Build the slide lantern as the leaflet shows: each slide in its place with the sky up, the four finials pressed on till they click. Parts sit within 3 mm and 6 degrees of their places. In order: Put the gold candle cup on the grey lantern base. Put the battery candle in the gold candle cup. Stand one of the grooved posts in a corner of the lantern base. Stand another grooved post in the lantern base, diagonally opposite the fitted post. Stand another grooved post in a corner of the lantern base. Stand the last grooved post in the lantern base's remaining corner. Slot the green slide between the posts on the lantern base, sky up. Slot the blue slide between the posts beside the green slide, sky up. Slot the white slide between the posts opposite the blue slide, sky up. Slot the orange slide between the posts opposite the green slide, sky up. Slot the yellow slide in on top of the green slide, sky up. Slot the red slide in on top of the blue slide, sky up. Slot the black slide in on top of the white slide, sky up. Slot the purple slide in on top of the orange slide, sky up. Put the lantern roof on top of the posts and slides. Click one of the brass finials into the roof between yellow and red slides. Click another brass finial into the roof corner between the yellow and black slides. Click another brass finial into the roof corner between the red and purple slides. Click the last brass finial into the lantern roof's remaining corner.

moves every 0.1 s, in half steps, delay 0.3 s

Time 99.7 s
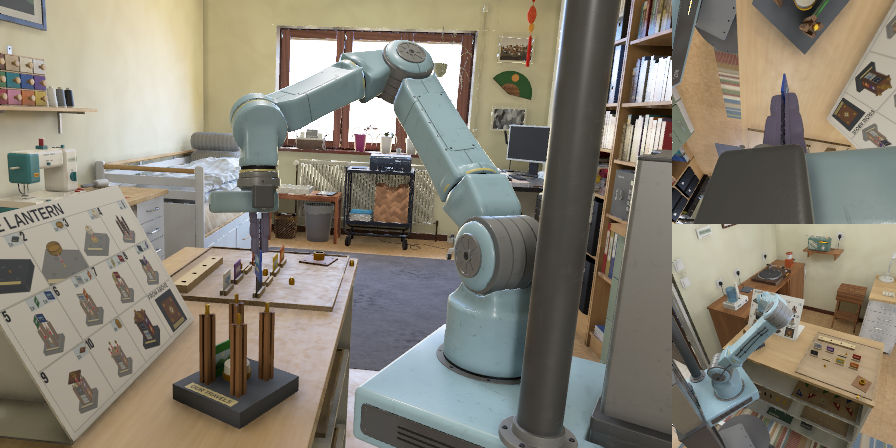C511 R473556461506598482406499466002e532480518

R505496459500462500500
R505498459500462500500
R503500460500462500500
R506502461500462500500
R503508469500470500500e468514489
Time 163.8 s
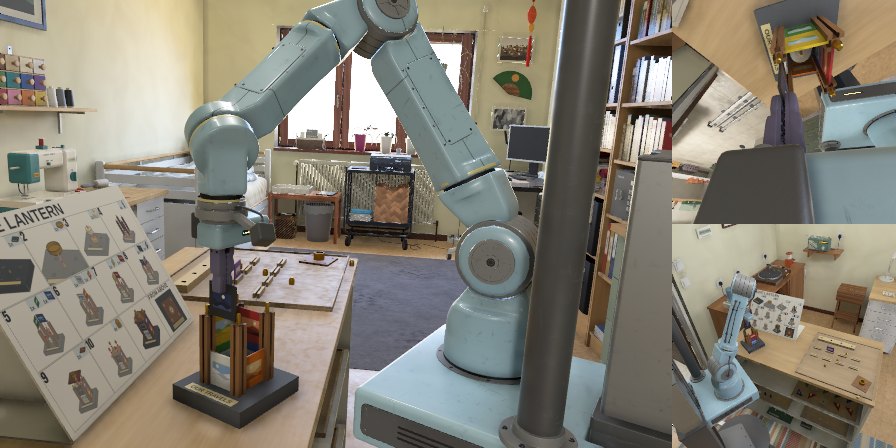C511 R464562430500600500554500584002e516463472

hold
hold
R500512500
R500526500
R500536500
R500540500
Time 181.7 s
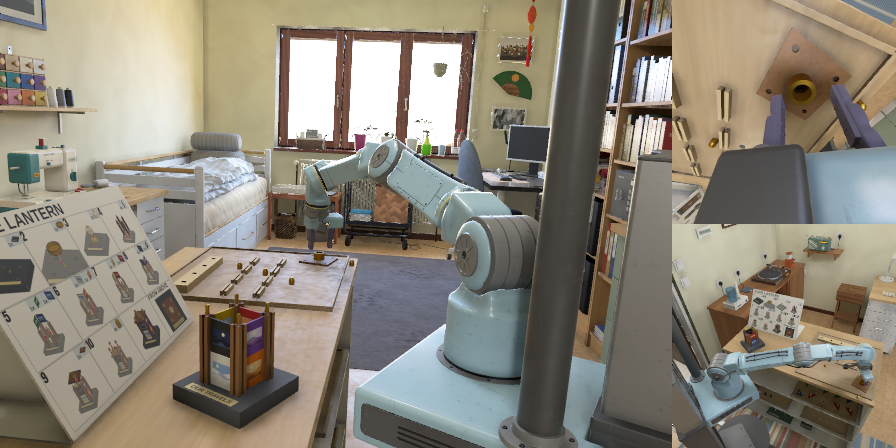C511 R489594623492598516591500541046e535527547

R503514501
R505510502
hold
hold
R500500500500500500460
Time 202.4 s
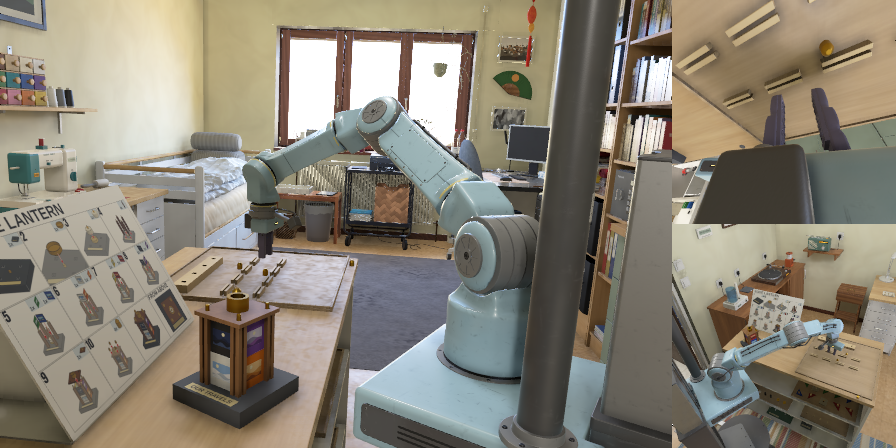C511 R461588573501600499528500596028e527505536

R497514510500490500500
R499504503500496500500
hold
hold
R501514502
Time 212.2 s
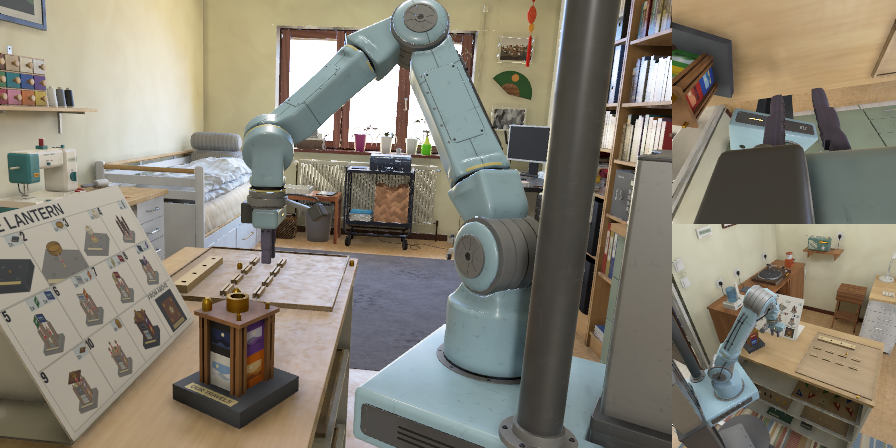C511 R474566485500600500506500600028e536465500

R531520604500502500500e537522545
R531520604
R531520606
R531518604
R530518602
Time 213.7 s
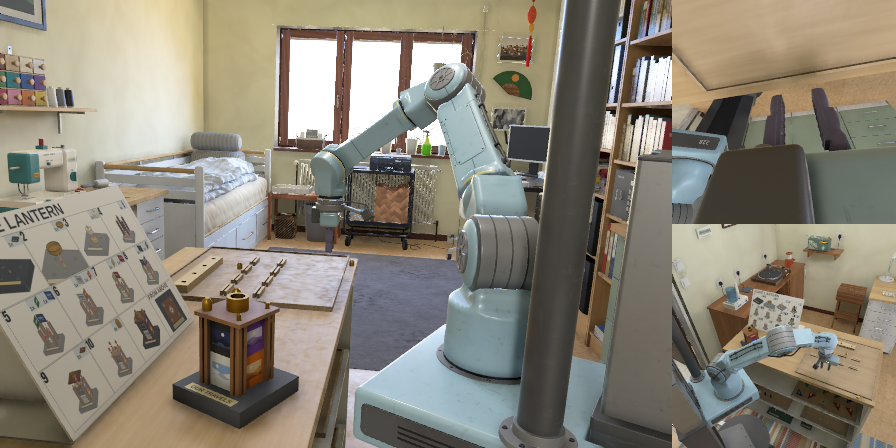C511 R501582571500600499508500600028e561488533

R529518605503502501500e495558532
R530522602e489564532
R528524598e483572533
R524528587
R520528572
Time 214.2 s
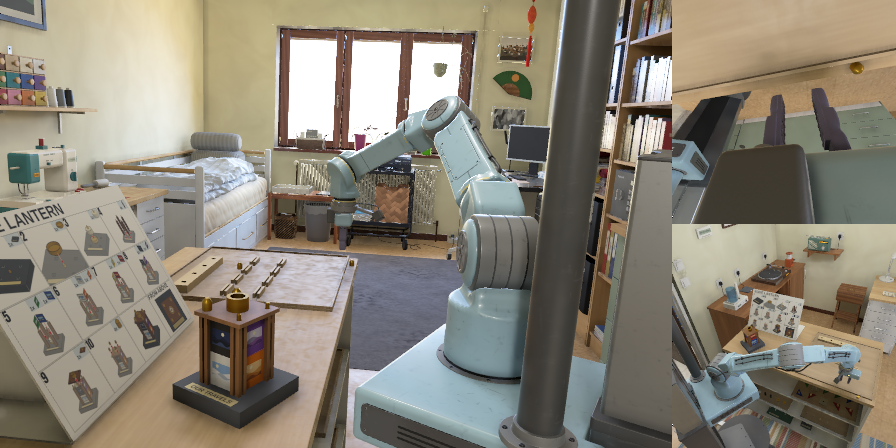C511 R510587600500600500510500600028e562503543

R512526547
R506524526500502500500
R502514510
hold
hold
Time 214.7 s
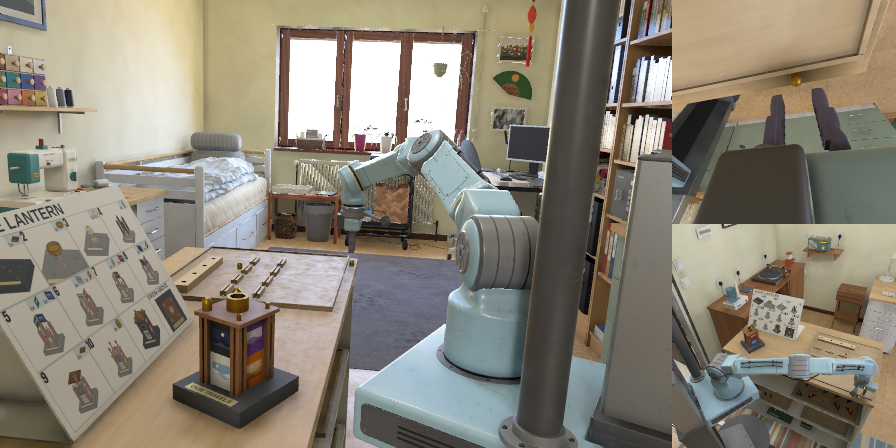C511 R516594618500600500510500599028e557521550

hold
R500514500
R502528499501500502500
R502534499
R500528500
R499518503
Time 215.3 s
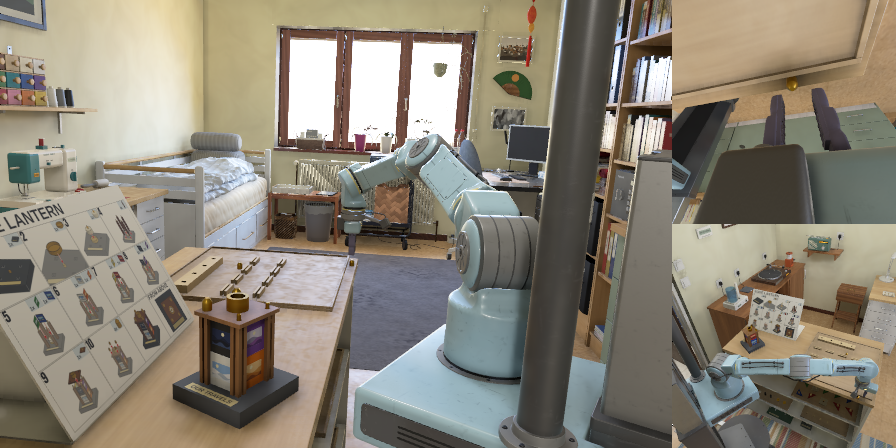C511 R516597619500600500511500599028e556524551

R500510506
R501506504
hold
hold
R500498500500500500472
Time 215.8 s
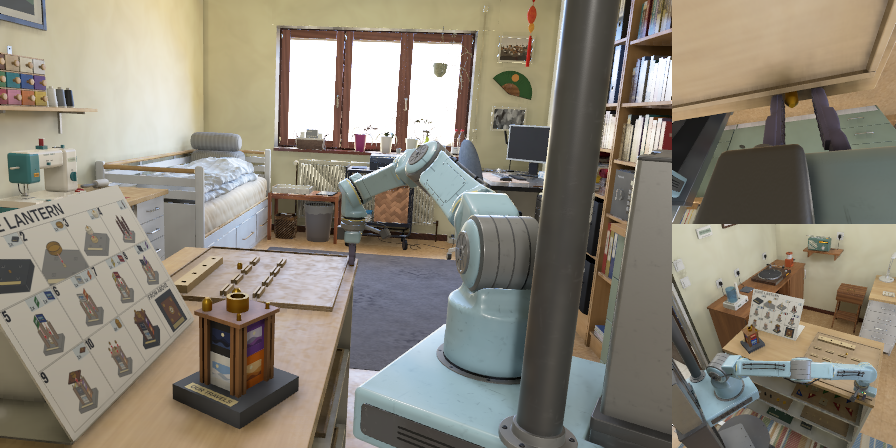C511 R517603620500600500511500599028e556528552

hold
hold
hold
hold
hold
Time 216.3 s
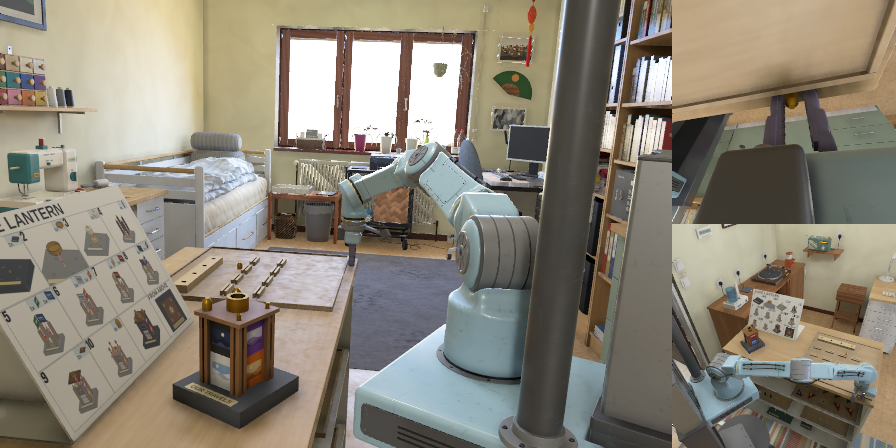C511 R517603620500600500511500599014e556528552

hold
hold
R499486496
R497470486
R493460460
R488462432e535424480
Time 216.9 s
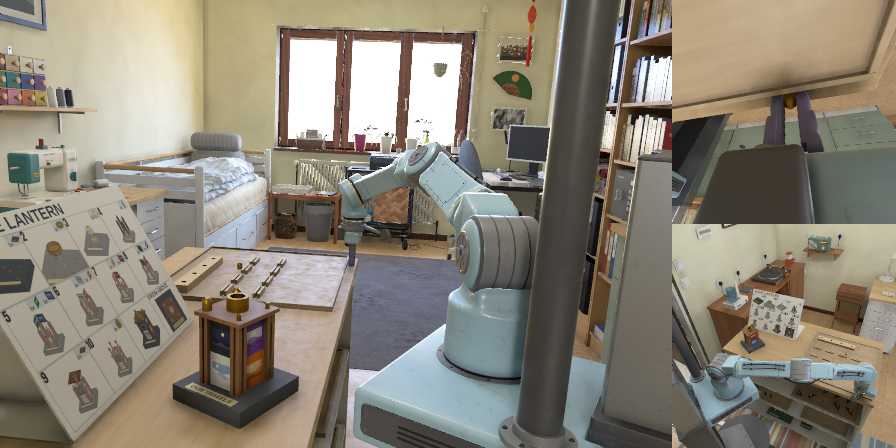C511 R517603620500600500511500599012e556528552

R483464408500498500500e536416473
R481470398e531420468
R480476396e522428468
R479478394e513434467
R481478392499498498500e508438465
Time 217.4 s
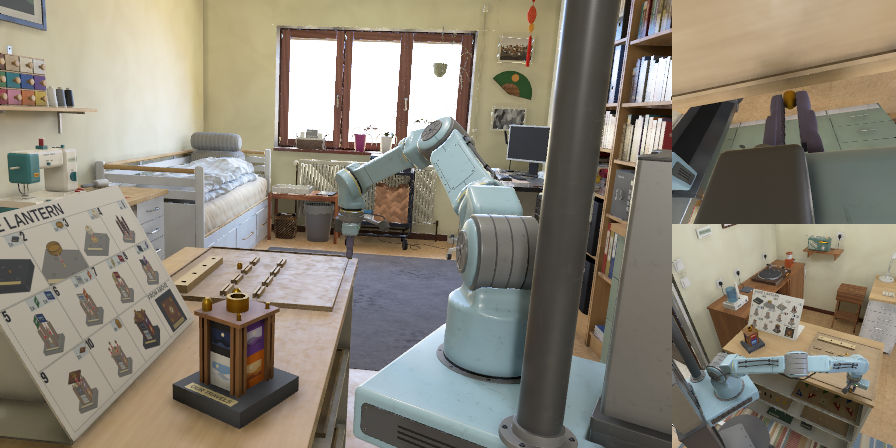C511 R514594606499600501510499599012e562511547

R479478394
R478480395
R477478393
R479478392
R479480394e492456462
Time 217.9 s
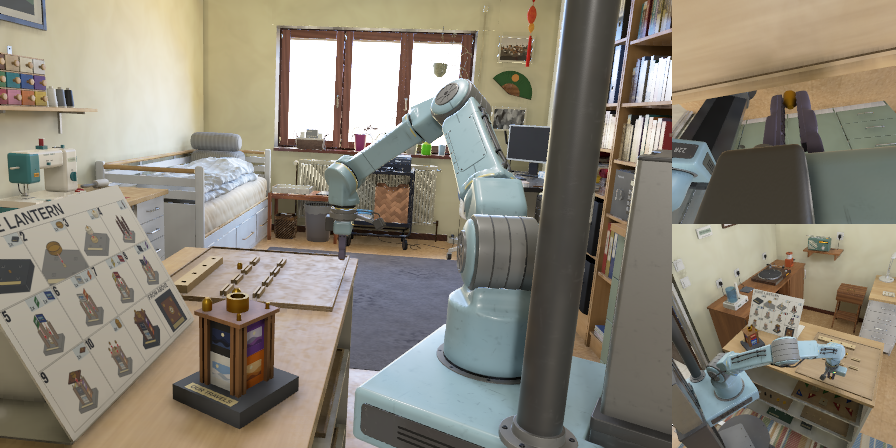C511 R508588577500600501509499600012e566493538

R479480394
R480478396500498500500
R478478395
R477478393e479464457
R479478394
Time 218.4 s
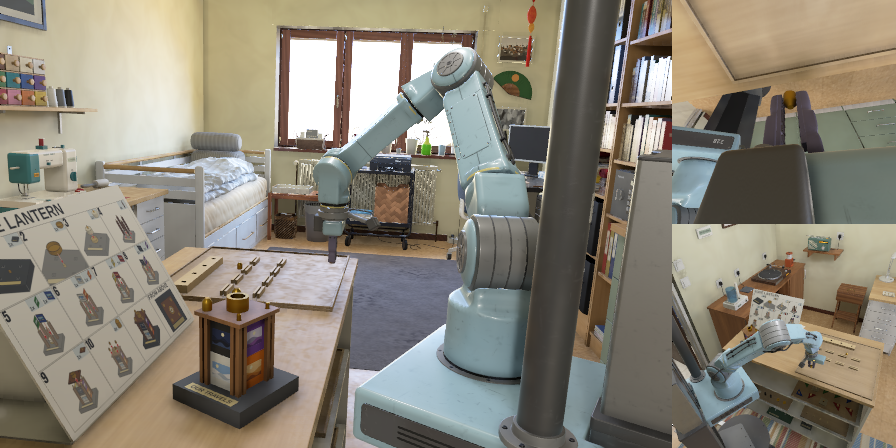C511 R502582548500600501509500600012e562480527

R480478396498498501500
R479480394
R479480394
R478478397e472476457
R478478395e471480460
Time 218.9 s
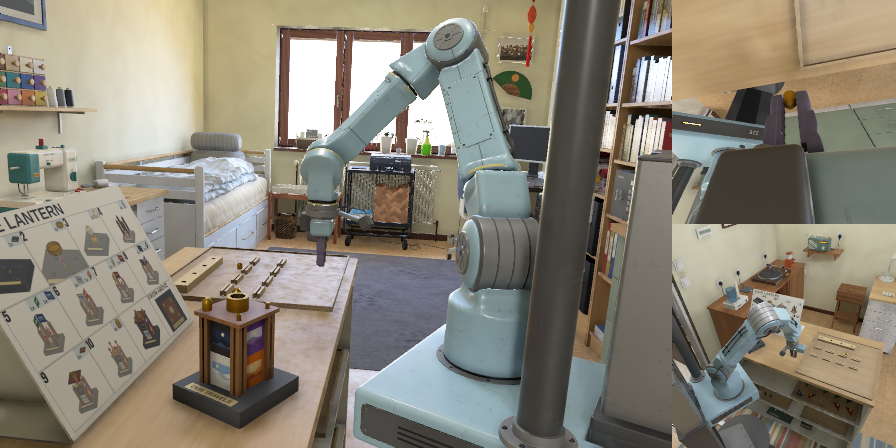C511 R496576519500600501508499600012e556469514

R479480394499498498500e470482456
R479480394e468482452
R478478397e471484454
R478478395e470486456
R479478394498498501500e468490457
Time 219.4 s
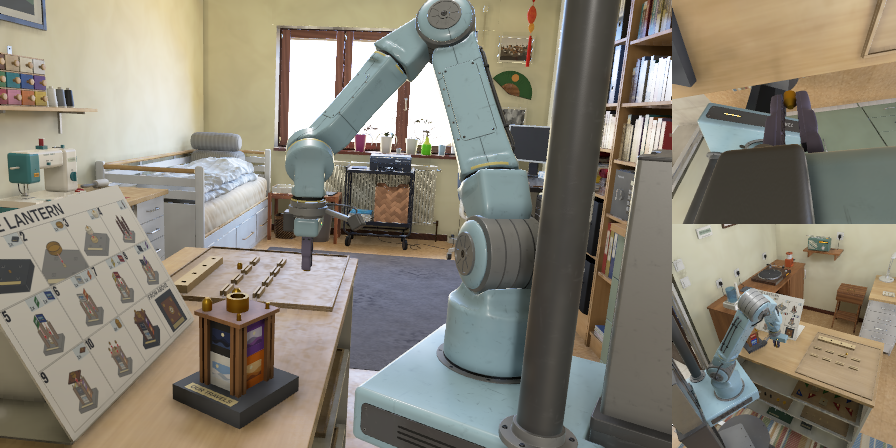C511 R490570490500600500507500600012e547462501

R478480395e467492459
R478482397e461498462
R478484397e457502461
R483492408500498500500e457504468
R485500424e459508473
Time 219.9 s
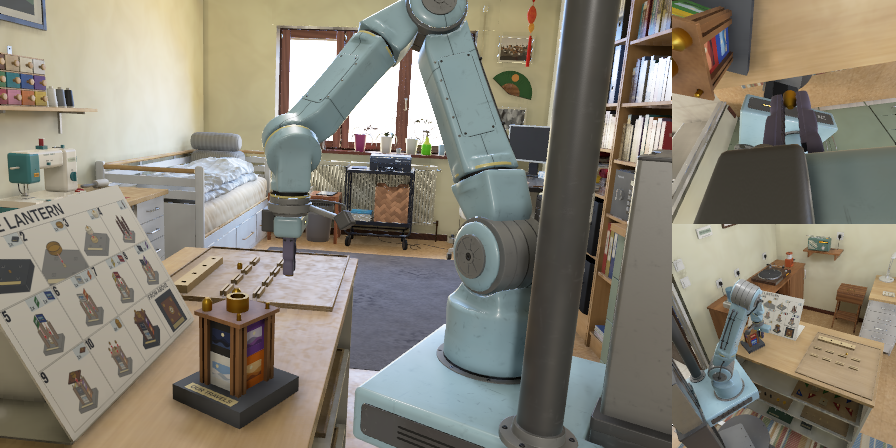C511 R484564461500600500506500600012e538458488

R489508451e465510484
R493512473
R497510488
hold
hold
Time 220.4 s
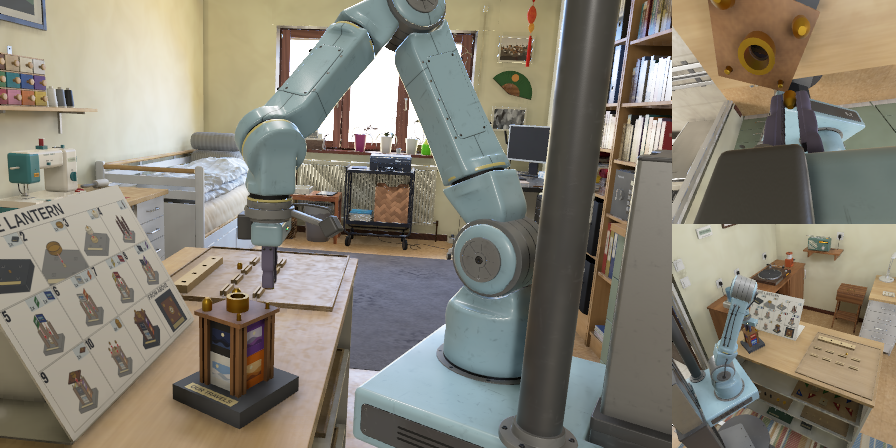C511 R479563439500600500505500600012e527460480

R500500500
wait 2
R500508500
R500516500
R500518500
R500516500
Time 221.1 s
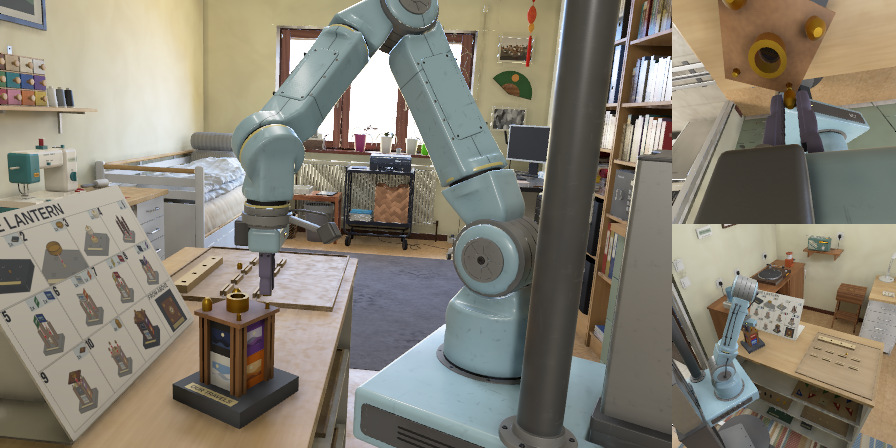C511 R479564437500600500505500600012e525461479

R500514500
R500512500
R500512500
R500512500
R500516500
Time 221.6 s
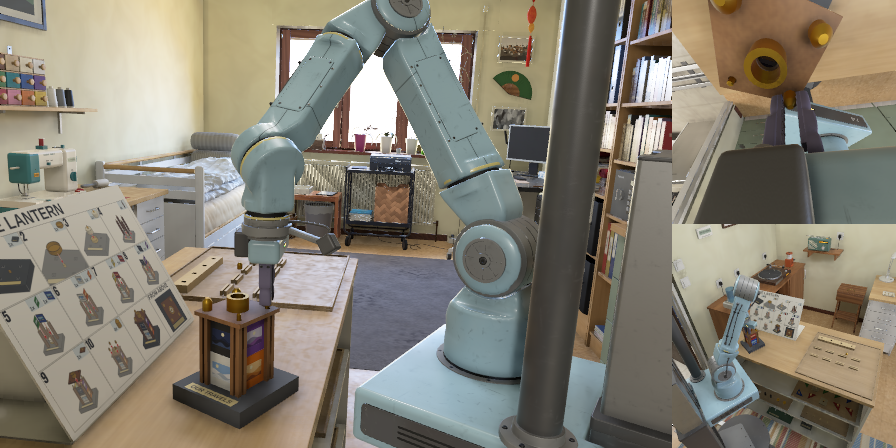C511 R479569437500600500505500600012e522462479

R500518500
hold
hold
hold
R501504502
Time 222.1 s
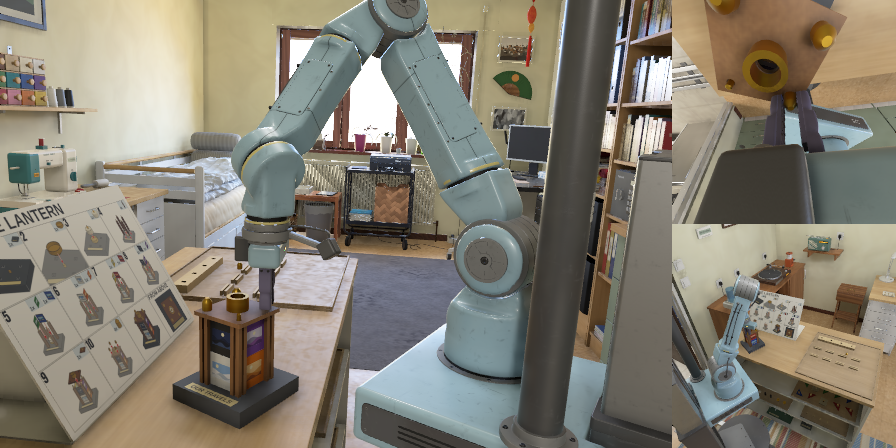C511 R479570437500600500505500600013e521463479

R501498502
R500496500
hold
hold
hold
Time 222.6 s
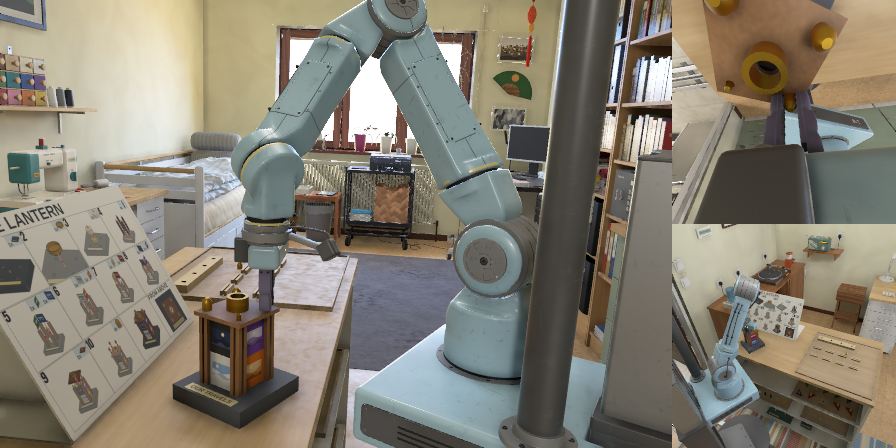C511 R479570437500600500505500600012e521463479

R500502500
R500504500500500500510
R500502500500500500508
hold
hold
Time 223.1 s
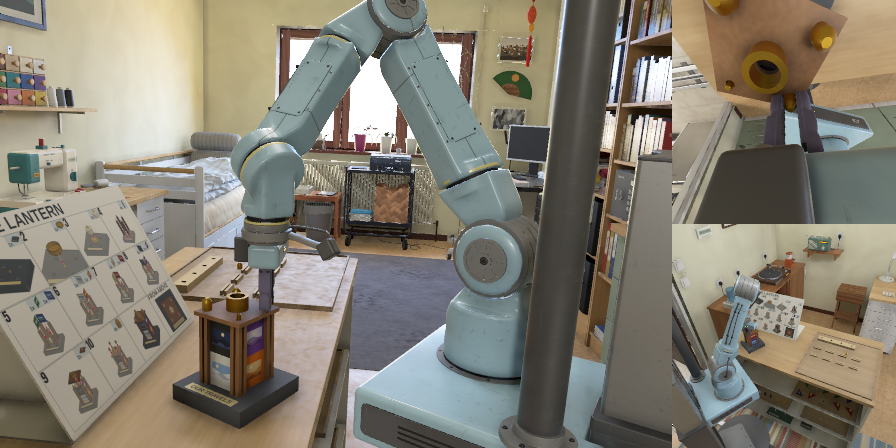C511 R479570437500600500505500600012e521463479

R500498500
R500484500
R499470503500500500507
R497468519501502502500
R490472540501506504500
R482486569500508504500e530496531
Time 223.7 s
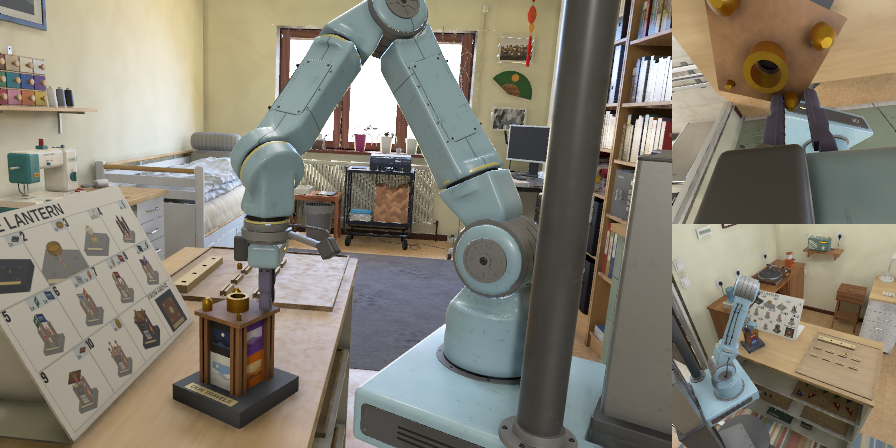C511 R479569437500600500505500600021e522462479

R477500589500508504500e522504545
R473512601500510506500
R473516601500510506500
R473518601500510506500
R474518603500510506500
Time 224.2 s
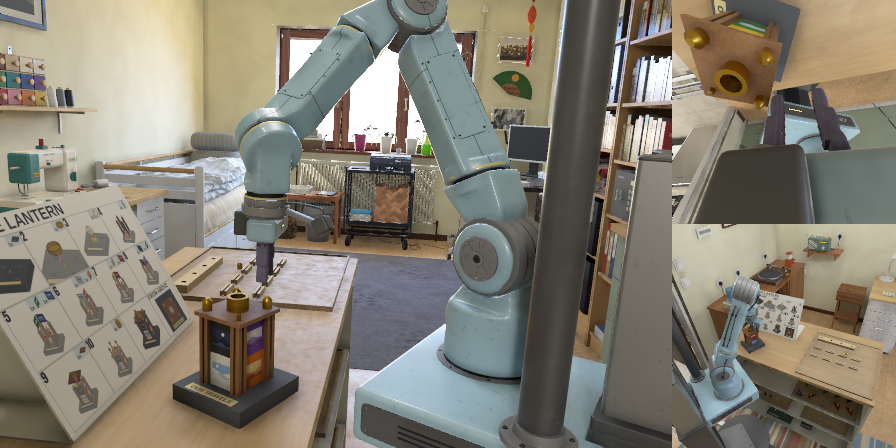C511 R475564454497600500511500599028e531461487

R475516600502510506500
R475518600502510506500e503522546
R473520601503510507500e503526551
R474518603503512507500
R475516598502512506500
